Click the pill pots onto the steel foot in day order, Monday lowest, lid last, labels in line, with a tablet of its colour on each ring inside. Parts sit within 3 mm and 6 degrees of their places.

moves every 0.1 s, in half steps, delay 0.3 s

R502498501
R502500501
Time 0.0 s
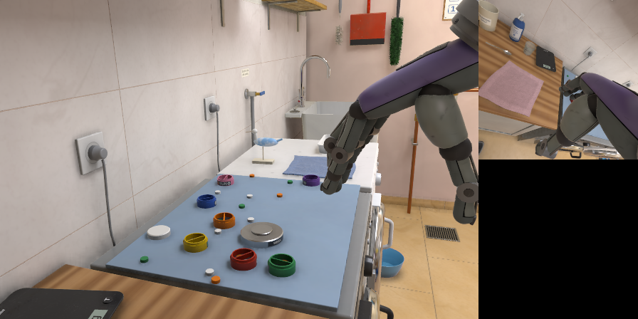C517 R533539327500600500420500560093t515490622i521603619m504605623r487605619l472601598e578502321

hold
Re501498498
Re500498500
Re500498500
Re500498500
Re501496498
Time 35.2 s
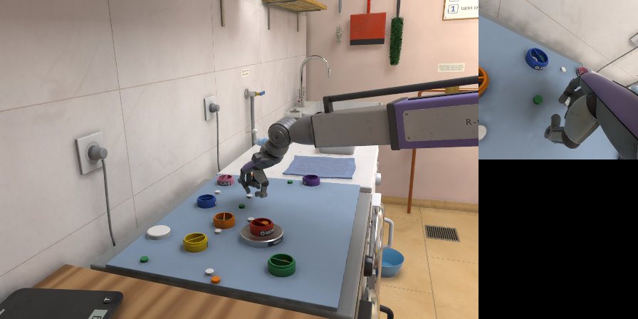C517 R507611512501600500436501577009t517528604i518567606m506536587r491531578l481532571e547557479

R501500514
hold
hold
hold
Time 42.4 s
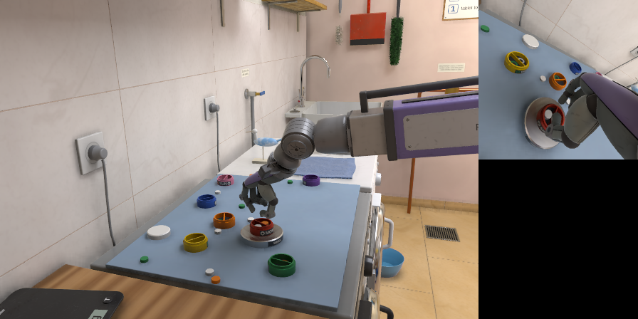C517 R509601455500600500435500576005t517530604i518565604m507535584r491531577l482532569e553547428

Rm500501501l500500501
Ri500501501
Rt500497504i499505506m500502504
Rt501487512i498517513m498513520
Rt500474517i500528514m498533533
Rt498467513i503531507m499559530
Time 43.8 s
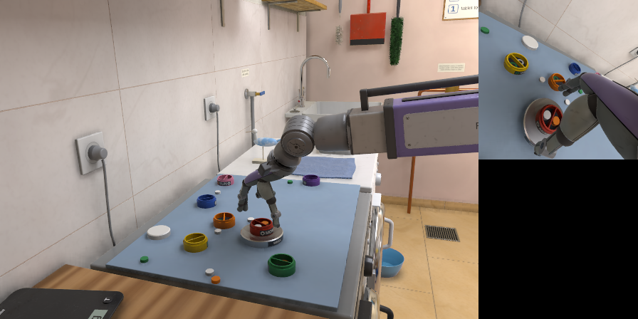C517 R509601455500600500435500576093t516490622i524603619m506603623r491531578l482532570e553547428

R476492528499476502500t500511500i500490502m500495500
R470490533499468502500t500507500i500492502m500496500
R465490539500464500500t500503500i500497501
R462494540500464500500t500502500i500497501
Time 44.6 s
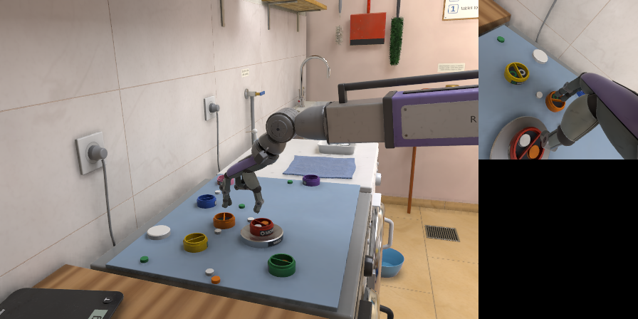C517 R497599468500600499411501545067t515506622i524588623m506588623r491531578l482532570e545546447

R472522530499472502500t500499500m500502500r500499500
R482516522499480502500r500499500
R489510514500488500500r500500499
R496504507500494500500r500501500
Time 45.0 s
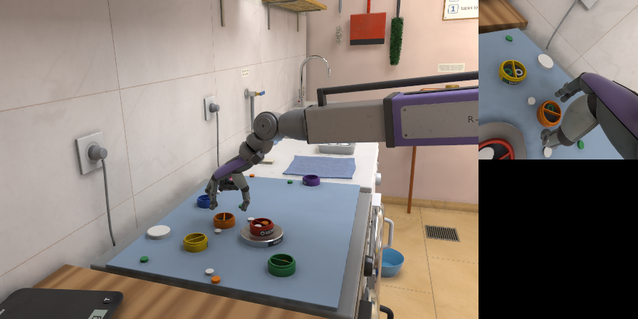C517 R489603475500600500402500522063t515509622i524588623m506586623r491531578l482532570e539550460

hold
hold
hold
R503504499
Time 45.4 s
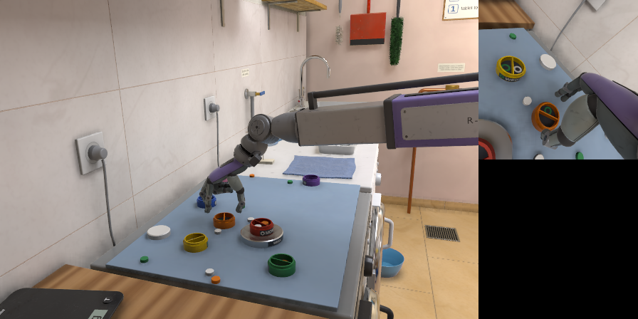C517 R488605477500600499401500516065t515508622i524588623m506588623r491532579l482532570e537551463

R503512499
R503518499502500501500
R504522500
R504522500
R503518499
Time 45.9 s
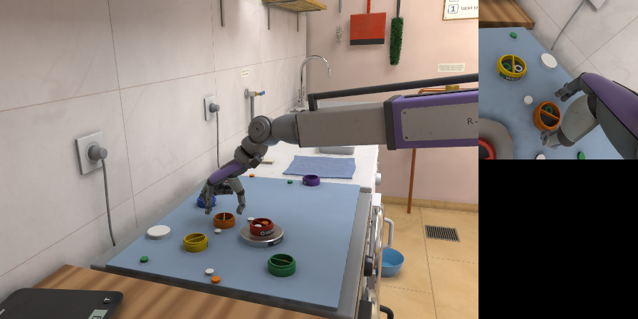C517 R488607477500600500401500516065t515508622i524588623m506588623r491532579l482532570e537554463

R503510499
R503506499
hold
hold
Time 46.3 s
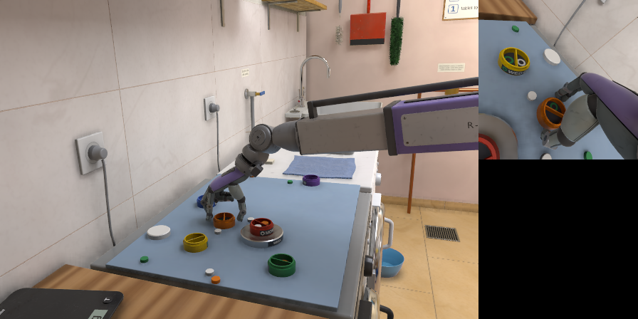C517 R488612477500600500401500516065t515508622i524588623m506588623r491532579l482532570e537557463

hold
Rt500504500i500499500m500497500
Rt500505500i500498500m500495500
Ri500497500m500495500
Ri500496500m500495500
Ri500496500m500495500
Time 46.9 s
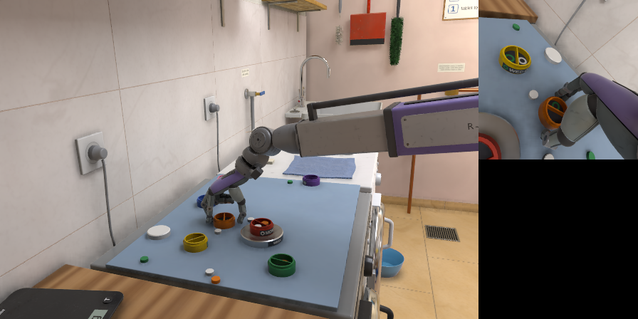C517 R488613477500600500401500516062t515510622i524587623m506586623r491532579l482532570e537558463

Rt500501500i500496500m500495500
Rt500499500i500496500m500499500
Rt500498500i500496500m500501500
Ri500496500
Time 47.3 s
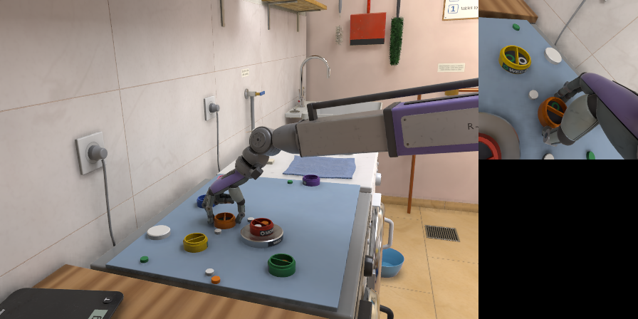C517 R488612477500600500401500516054t515512622i524583623m506580623r491532579l482532570e537558463

Ri500496500
Ri500496500
Rt500507499i500498500m500497499r500499499
Rt501517497i499495499m500493498r500499496l501500498
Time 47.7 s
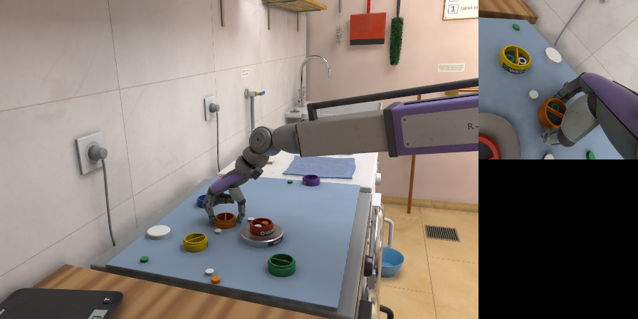C517 R488612477500600500401500516055t515510623i524578623m506581623r491532579l482532570e537558463

Rt501524495i499490499m500489498l502499496
R502496501t501523495i499486498m500489498r500499496
R502490501i499485498m500488497r500499496l502500496
R503482499500502500500r500499496l502499496
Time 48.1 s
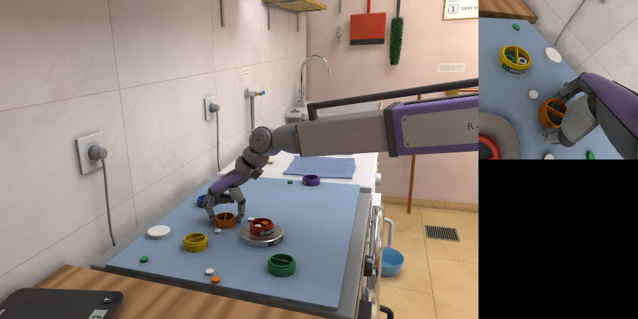C517 R488612477500600500401500516050t516514622i524579623m506579622r491531576l482531568e537558463

R504476498500508500500t502522495r500499496l501499496
R508472495500516500500t502523495r500499496l501499496
R510472495500522500500
R512478491500528500500r500499496l500500498
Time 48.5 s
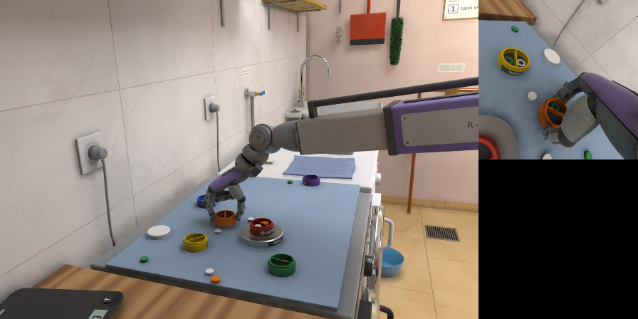C517 R488610477500600500402500518049t515514622i524577623m506578622r492530572l484530563e537555462

R513482489500534500500
R513482489500538500500r500499496l500501498
R515482490502538501500
R514484488502538501500t503523495r500500496
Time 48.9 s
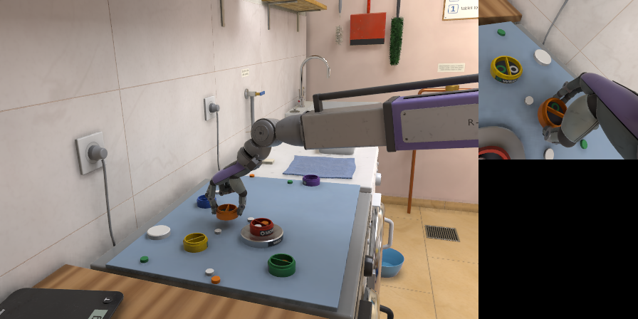C517 R490605475500600500408500538049t515514622i524577623m506578622r492529569l483530559e539551456

R516484489500538500500
R513484489500536500500
R515484490500536500500
R513486489500538500500
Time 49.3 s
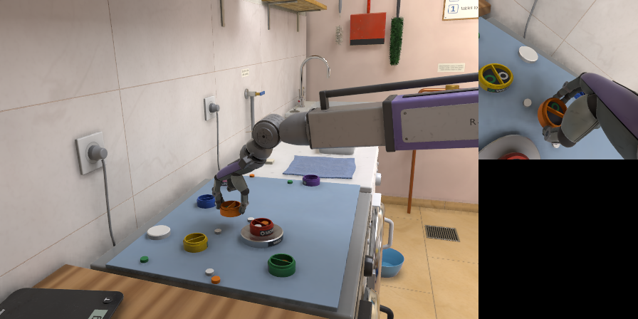C517 R493602473500600500422499562049t516514622i524577623m506578622r492528566l483531557e540549447

R513486489500538500500
R515488490500538500500
R515488490501538498500
R515490490499536497500
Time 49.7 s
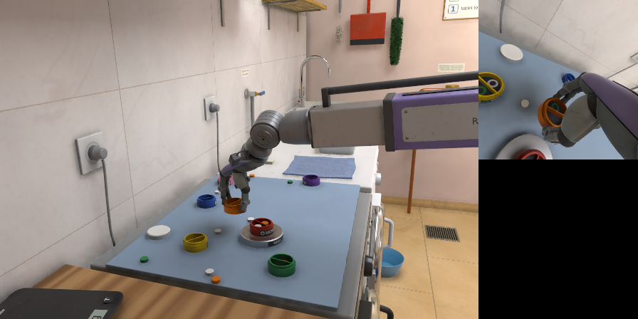C517 R496599471500600500442499581049t516514622i524577623m506578622r492528566l483531557e538546440

R514492488498536499500
R513494489500536500500
R513496489500536500500
R515498490500538500500
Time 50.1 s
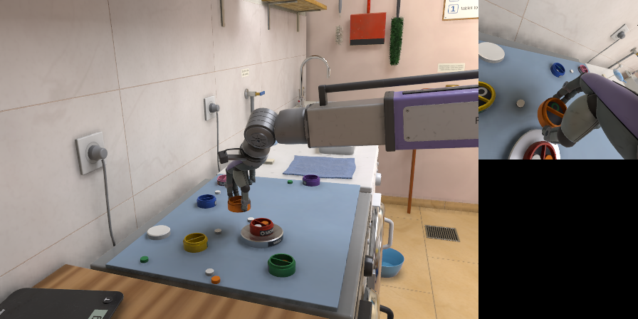C517 R498597468500600500467500594049t516514622i524577623m506578622r492528566l483531557e535545435

R515500490500538500500
R513500489501536498500
R513500489499536497500
R515500490498538499500
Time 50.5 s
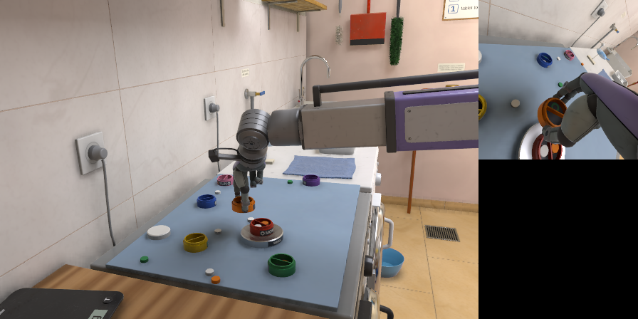C517 R501597466500600500494500600049t516514622i524577623m506578622r492528566l483531557e531545431

R515500490500538500500
R515500490500536500500
R515502490500536500500
R515502490500536500500
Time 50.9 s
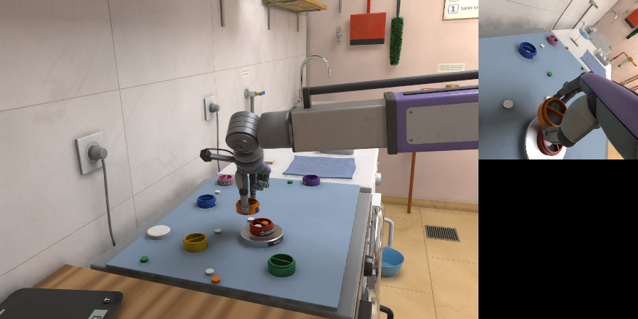C517 R504597464500600500522500598049t516514622i524577623m506578622r492528566l483531557e525545428

R515502490498538499500
R515502490498538499500
R514502492500536500500
R515502490500536500500
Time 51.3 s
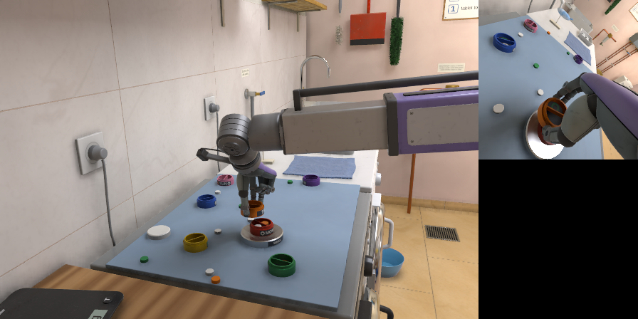C517 R507598461500600500548500588049t516514622i524577623m506578622r492528566l483531557e521546428

R515502490498536499500
R514502492498536499500
R511500493500532500500
R510500495500524500500
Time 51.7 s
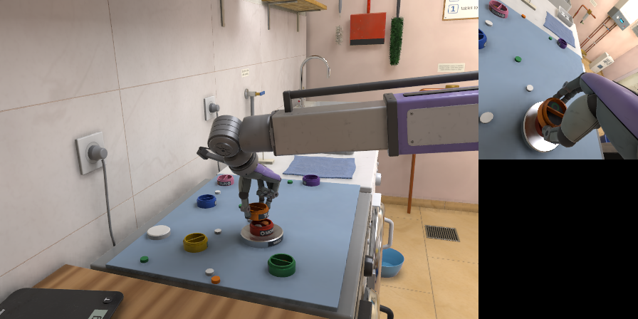C517 R509599459500600500570500572049t516514622i524577623m506578622r492528566l483531557e517546430

R509500496498516499500
R505498499498508499500
R503498499
Rt501524494m500490498r500500497
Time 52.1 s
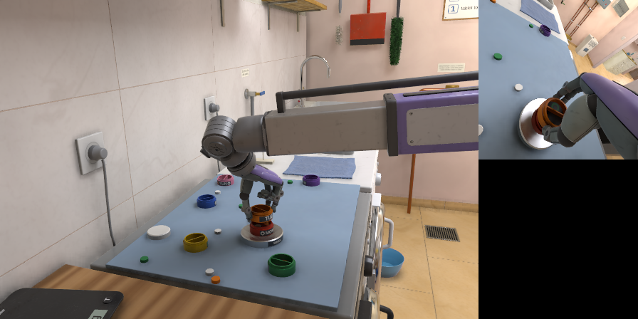C517 R511600458501600500582500557049t516514622i524577623m506578622r492528566l483531557e514547432

R503498499500500500500
hold
R502500501
R503504499
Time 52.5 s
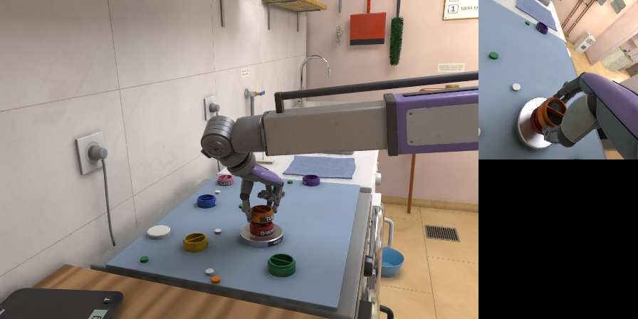C517 R511600458501600500583499556049t516514622i524577623m507578622r492528565l483531557e514547432

R503508499
R504510498501500498500
R503510499
R503510499
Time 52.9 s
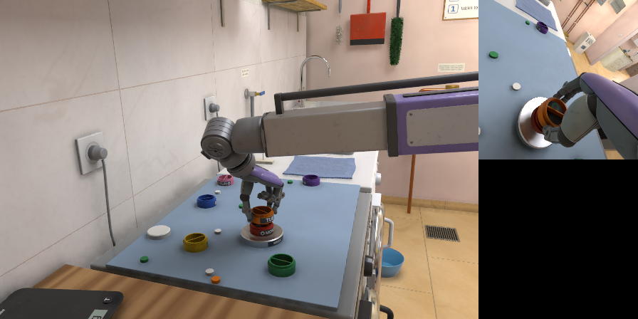C517 R511601457501600500583499556049t516514622i525578623m507579622r492528564l483531557e514548432

R502508501
R502506501
R502508501
Rt502522495i497485498m500488497l501500500
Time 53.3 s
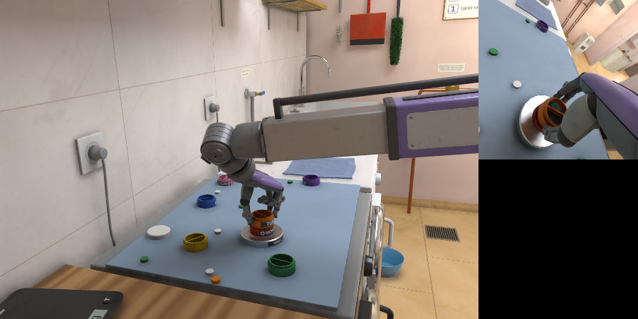C517 R511603457502600500583498556049t516515622i525578623m507579623r492528564l483531557e514550431

R502506501500500500500
hold
hold
R502502501
R502498501
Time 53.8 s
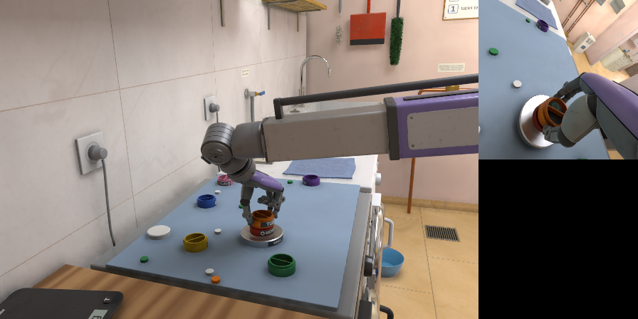C517 R511603457501600500583499556049t515515622i524578623m507579622r492528564l483531556e514550431

R500496500
R500494500
hold
R502494501
R502498501
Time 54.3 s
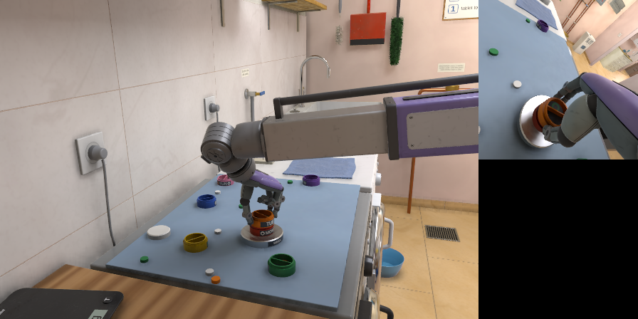C517 R511602457501600500583499556049t516515622i523578623m507579622r492528564l483531556e513549431

R503502499
R503504499
R502506501
R502506501
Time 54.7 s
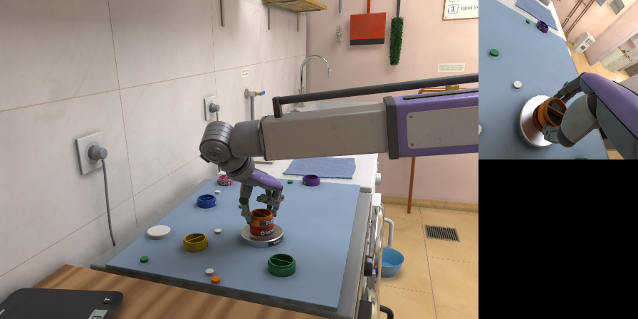C517 R511602457502600500583499556049t516515622i523578623m507579622r492528564l483531556e513549431

hold
R503500499
hold
hold
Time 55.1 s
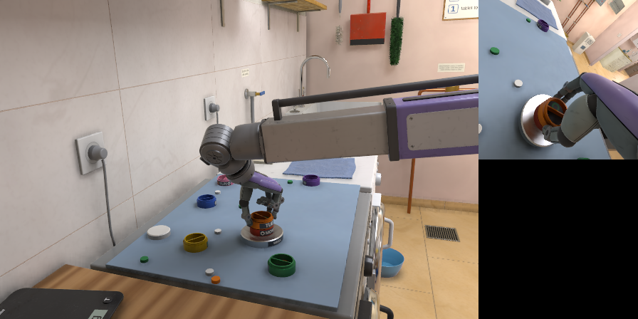C517 R511604457502600500583498556049t516515622i523578623m507579622r492528564l483531556e513551431

R502502501t501533490i498479497m499482496r499501499l500500501
R502504501t503541485i498475495m499478493
R502508501
R503512499t503542484i498475495
R502516501
R502518501
R502522501i497477496
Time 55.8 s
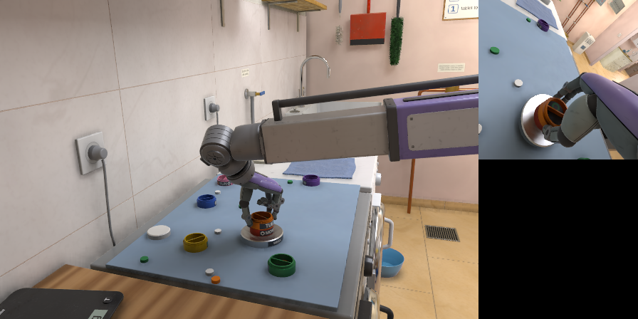C517 R511604457501600500583498556048t516515622i524577623m506578622r492529564l483531557e513551431

R502526501
R502528501
R502524501
hold
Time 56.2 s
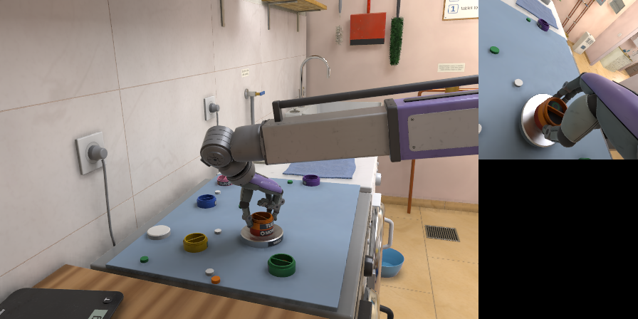C517 R511604457501600501583499556048t516515622i524578623m506578622r492529564l483531557e513552431

hold
R502512501
R502508501
R502500501
R502494501
R502492501
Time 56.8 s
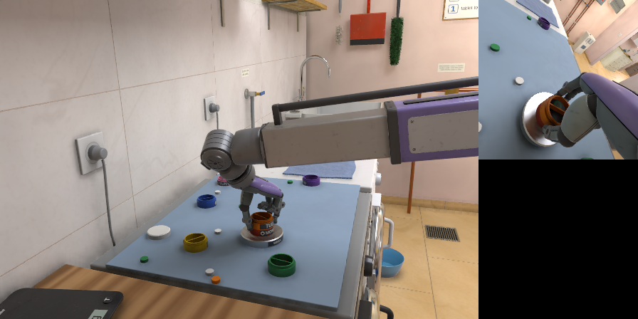C517 R511606457501600501583499556048t516515622i525578623m505578622r492529564l483531557e513553431

R503488502
hold
hold
hold
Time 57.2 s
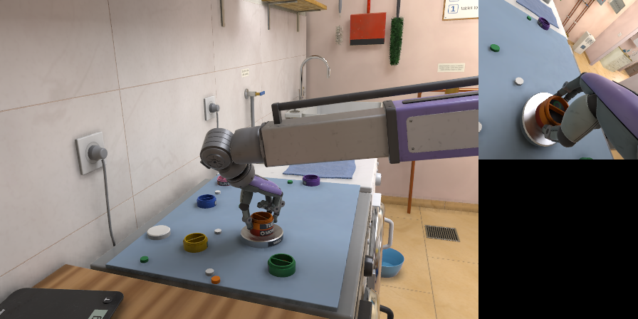C517 R511605457502600500583499556048t516515622i525579623m505579622r492529564l483531557e513552431

R504498500
hold
R503496499
hold
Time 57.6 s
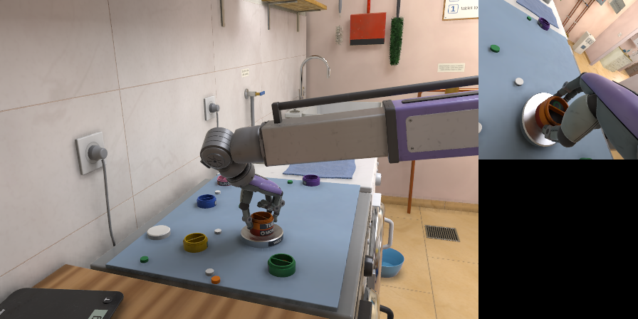C517 R511605457501600500583499556048t516515622i525578623m505578622r492529564l483531557e514552431

R502498501
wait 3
Rt503531491i498483498m500484496r500500499
Rt501510499i499495500m500495499
Rt500499500i500501500m500501500r499500500
Rr499500500
Ri500501500m500501500r500500499
Rt500500499r500500499
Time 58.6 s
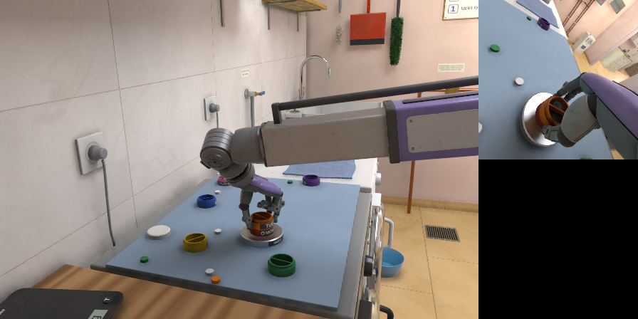C517 R511605457502600500583499556051t516514623i525580623m505580623r492529564l483531557e513552431

Rt500497500i500503500m500503500
Rt500493500i499507500m501507500r500500503l500500502
Ri499507500m501509500r500501506l500500508
Rt499498500i499503500m501505500l500500506
R504496500i499499500m501501500l500501509
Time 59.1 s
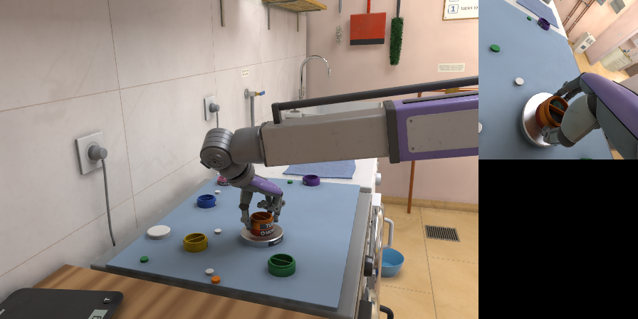C517 R511605457502600500583499556057t516511622i525582623m505583623r492529565l483531557e513552431

R504484500t499502500m501498500r500501503
R502472501m500497500r500501503l500501505
R502466501501500503500r499501503l500502504
R502466501r499501503l501501502
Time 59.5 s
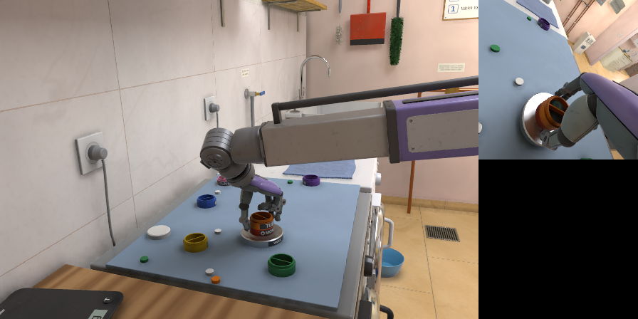C517 R511605457502600500583499556066t515507622i524587623m506589623r492530572l482531565e513551431

R504470500r500501503l501501502
R504478500r500500502
R502488501
Rl500500501
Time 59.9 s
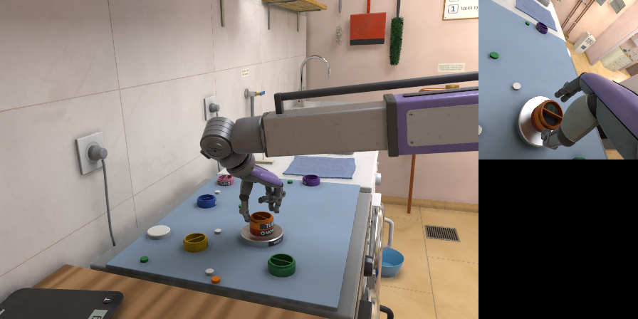C517 R511598457500600501583499556063t515508622i524586623m506586623r491531576l482532569e514545431

R502498501499500502500
hold
hold
hold
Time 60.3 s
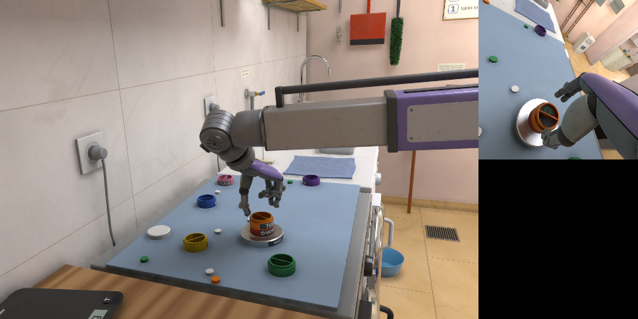C517 R511596457500600501583499556063t515508622i524586623m506586623r491531578l482532570e514544431

Rt500498500i499503499m500495499
Rt500492500i496509498m499483495
Rt500486500i494514496m499460479
Rt500485499i494514496m500461474
Rt500489499m501474477
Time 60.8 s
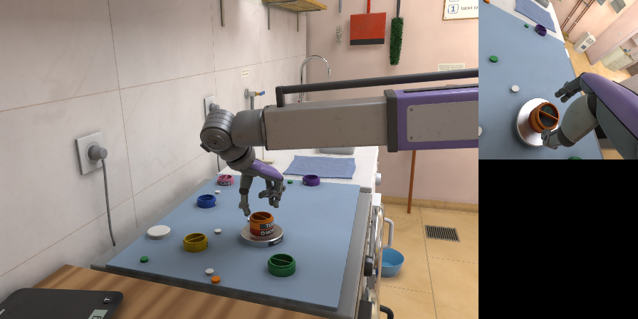C517 R511596457500600500583500556064t515506622i522590622m506580621r491531578l482532570e514544431

Ri498504499m501490488
Rm501494492
Rm500496493
R503498502t500504501i499498501m500497494
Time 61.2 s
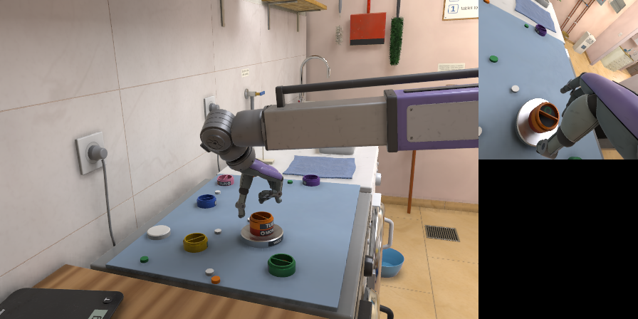C517 R511596457500600500583500556066t515491622i516603618m506540594r491531578l482532570e514544431

R505498510500498500500t500507500i499495501
R510496522500494500500t500510500i499492502
R516494540500488500500t500510499i500491502
R521494555500482500500t500510496i500492502
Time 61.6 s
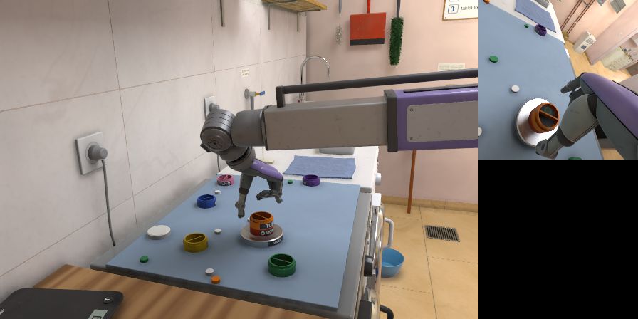C517 R511596458500600500583500556060t515494622i515601619m506536587r491531578l482532570e514544432

R525496567500478500500t500511489i500492497
R525498574500474500500t501510487i500491491
R528502578502474501500t501509489i501490486
R528508578502474501500t501509493i501490487
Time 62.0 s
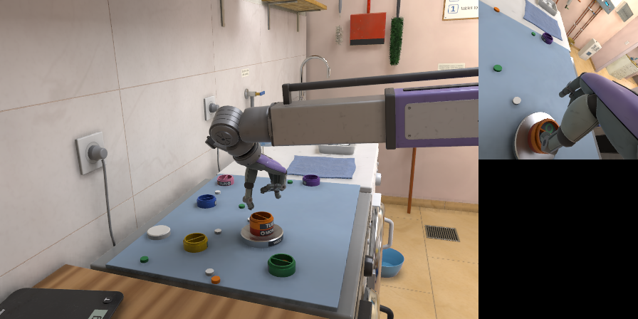C517 R515596469500600500575500566040t515508617i515590621m506536587r491531578l482532570e520543439

R528512578502474501500t501510495i501490492
R528516578502474501500t501510497i501490497
R528518578500476500500t501504498i501494499
R528518578500476500500t501503500i501495500
